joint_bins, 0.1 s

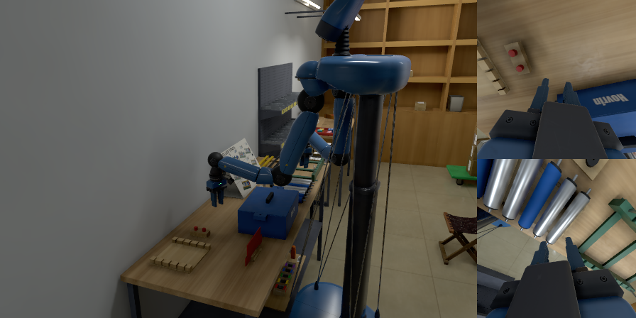R joints 28 -7 121 0 -113 -87, 343 -356 993, 1 -1 -100, 85 -52 1, 36. L joints 20 13 94 0 -108 -32, 486 365 982, 0 0 -100, -20 -98 0, 31. Torso joints 824. Base. Camera -492 1623 1700, 53 -79 -30, -83 -55 -2

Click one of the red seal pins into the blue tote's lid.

128 128 128 128 128 128 98 128 128 128 128 128 128 85 128 124 145 125
